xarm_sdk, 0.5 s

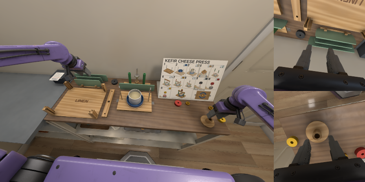R 388 -435 88, 0 1 -100, -1 100 1, 46. L 554 369 224, 42 0 -91, 0 100 0, 40. Base. Camera 126 5 604, 63 5 -78, 8 -100 0
right.set_servo_cartesian([388.1, -434.9, 88.3, 179.4, 0.2, -179.7])
right.set_gripper_position(420)
left.set_servo_cartesian([553.9, 368.8, 224.2, -180.0, 25.0, -180.0])
left.set_gripper_position(362)
base.move(0.0, 0.0, 0.0)

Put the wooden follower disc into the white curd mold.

right.set_servo_cartesian([386.1, -441.3, 77.9, 180.0, 0.0, -179.7])
left.set_servo_cartesian([554.2, 369.5, 223.8, -180.0, 25.0, -180.0])
base.move(0.1, 0.0, 0.0)
